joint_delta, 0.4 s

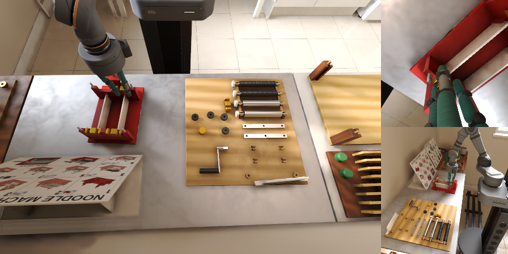R joints 59 -60 25 137 -6 21 -90, 397 -133 86, 0 0 -100, 100 -7 0, 29. Torso joints 768. Base. Camera 764 80 632, -37 3 -93, 3 100 2

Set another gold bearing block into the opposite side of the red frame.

R500500500500500500500515 B500500500
